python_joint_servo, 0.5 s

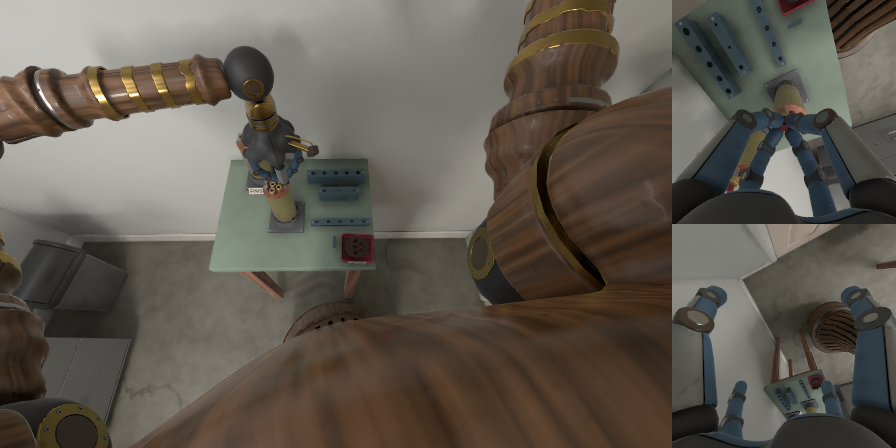R joints 30 108 84 116 72 88 -57, 108 -751 427, 0 0 -100, 0 100 0, 195, tips 0 -110 179, 109 0 179, 0 109 179, -109 0 179. L joints 22 90 -95 116 -92 86 -88, 532 -42 258, 0 0 -100, -100 1 0, 12, tips 0 16 178, 15 1 178, 0 -16 178, -16 0 178. Torso joints 460. Base. Camera 93 -26 822, 39 -16 -91, -37 -93 0
right.servo_j([0.525, 1.877, 1.465, 2.028, 1.252, 1.529, -0.991])
right.gripper.move(0.195)
right.move_thumb(0.000, -0.110, 0.179)
right.move_index(0.109, 0.000, 0.179)
right.move_middle(0.000, 0.109, 0.179)
right.move_ring(-0.109, 0.000, 0.179)
left.servo_j([0.391, 1.570, -1.651, 2.017, -1.609, 1.501, -1.529])
left.gripper.move(0.012)
left.move_thumb(0.000, 0.016, 0.178)
left.move_index(0.015, 0.001, 0.178)
left.move_middle(0.000, -0.016, 0.178)
left.move_ring(-0.016, 0.000, 0.178)
torso.move(0.460)
base.move(0.000, 0.000, 0.000)

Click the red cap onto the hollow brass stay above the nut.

right.servo_j([0.526, 1.876, 1.466, 2.029, 1.253, 1.529, -0.993])
left.servo_j([0.392, 1.567, -1.656, 2.018, -1.614, 1.498, -1.528])
left.gripper.move(0.009)
left.move_thumb(0.000, 0.013, 0.179)
left.move_index(0.013, 0.000, 0.179)
left.move_middle(0.000, -0.013, 0.179)
left.move_ring(-0.013, 0.000, 0.179)
base.move(0.000, 0.000, 0.001)
